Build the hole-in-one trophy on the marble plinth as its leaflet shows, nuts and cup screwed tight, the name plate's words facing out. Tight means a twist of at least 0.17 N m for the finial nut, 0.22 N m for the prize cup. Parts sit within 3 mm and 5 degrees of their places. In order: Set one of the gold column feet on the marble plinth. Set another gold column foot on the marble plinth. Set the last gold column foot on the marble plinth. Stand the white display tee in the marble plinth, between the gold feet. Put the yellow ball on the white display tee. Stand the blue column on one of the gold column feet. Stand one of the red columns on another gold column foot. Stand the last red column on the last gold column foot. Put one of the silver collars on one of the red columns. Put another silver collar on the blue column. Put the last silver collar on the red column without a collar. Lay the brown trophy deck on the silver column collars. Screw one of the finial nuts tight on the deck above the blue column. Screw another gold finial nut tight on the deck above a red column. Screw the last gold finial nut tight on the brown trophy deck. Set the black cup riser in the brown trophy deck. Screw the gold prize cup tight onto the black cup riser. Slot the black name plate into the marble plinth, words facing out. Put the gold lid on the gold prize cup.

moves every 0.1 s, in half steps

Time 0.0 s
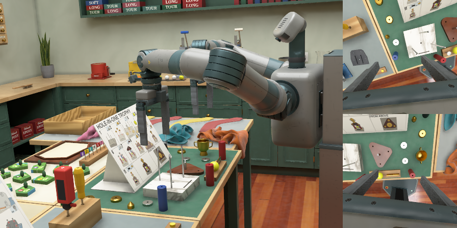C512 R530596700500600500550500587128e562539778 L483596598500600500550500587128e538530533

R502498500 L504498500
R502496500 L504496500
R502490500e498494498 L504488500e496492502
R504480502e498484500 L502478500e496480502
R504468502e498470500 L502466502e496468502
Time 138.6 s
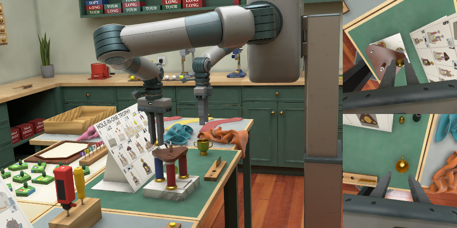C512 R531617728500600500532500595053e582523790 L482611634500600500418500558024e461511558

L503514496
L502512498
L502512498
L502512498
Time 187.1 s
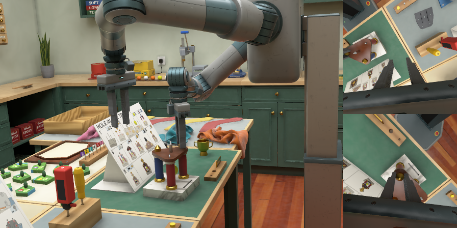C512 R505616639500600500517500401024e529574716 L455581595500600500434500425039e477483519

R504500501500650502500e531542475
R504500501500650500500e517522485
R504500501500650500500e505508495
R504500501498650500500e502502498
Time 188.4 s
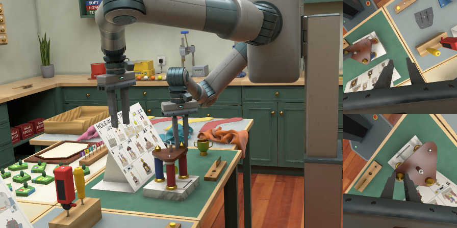C512 R505616639500600500403500475024e533579712 L455581595500600500434500425039e477483519

hold
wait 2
R504498501500500500510e495494505
R504500501500492500509e483478515
R504500501500454502500e447426543
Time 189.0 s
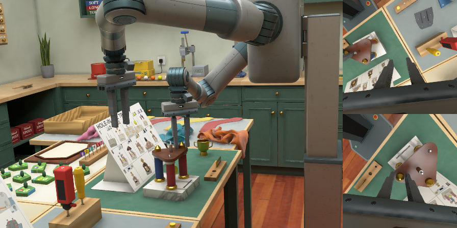C512 R505616639500600500404500473033e533578713 L455581595500600500434500425039e477483519

R502498500500412502500e416376560
R502498502500378500500e404346559
R503498505500362498500
R503498505501358496500
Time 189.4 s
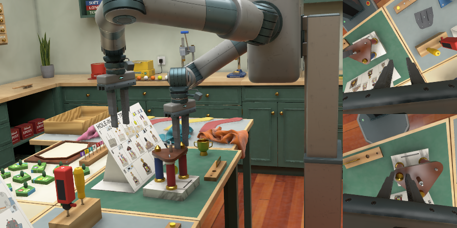C512 R505616639499600501438500421033e520559721 L455581595500600500434500425039e477483519

R506498503499356496500e460420517
R504496503498356498500
R504498503498354498500
R502498500498356500500
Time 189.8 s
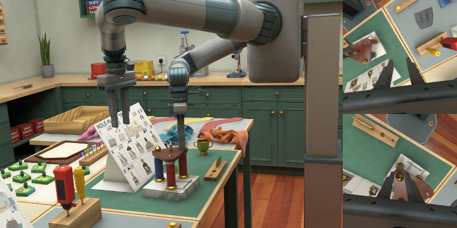C512 R505616639500600501513501401033e514547723 L455581595500600500434500425039e477483519

R502498500500358500500e480454500
R502498500500360500500
R504498501500358500500
R502498502500356498500
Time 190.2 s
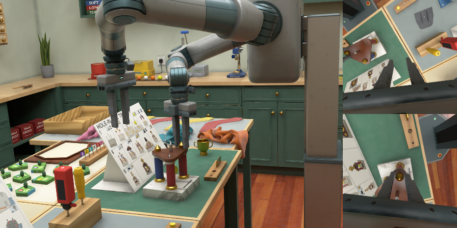C512 R505616639499600500578501438033e511540722 L455581595500600500434500425039e477483519

R504498503500356498500
R502498500500356498500
R502498500500356500500
R502498500500354500500
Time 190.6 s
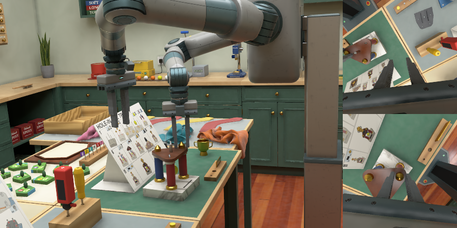C512 R505616639499600501599500512033e507531721 L455581595500600500434500425039e477483519

R502498502500354500500
R504496503500354498500
R504498503500354498500
R504498501500356498500
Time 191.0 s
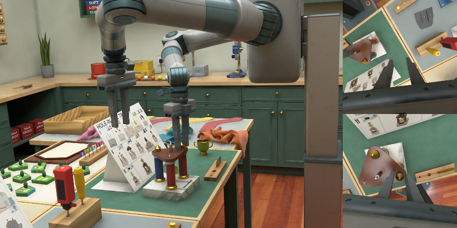C512 R505616639500600501561500580033e505524720 L455581595500600500434500425039e477483519

R502498500500356498500e486450485
R502498500500356498500
R502498500500354500500
R504498501500354500500
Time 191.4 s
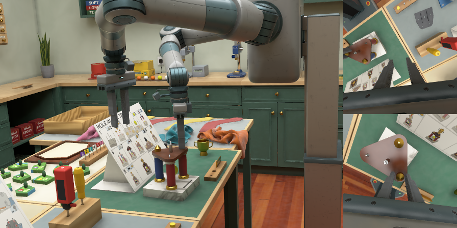C512 R505616639500600500486500599033e503516717 L455581595500600500434500425039e477483519

R504498503500354500500
R502498502500356500500
R502498502500360500500e492458478
R502498500500394500500
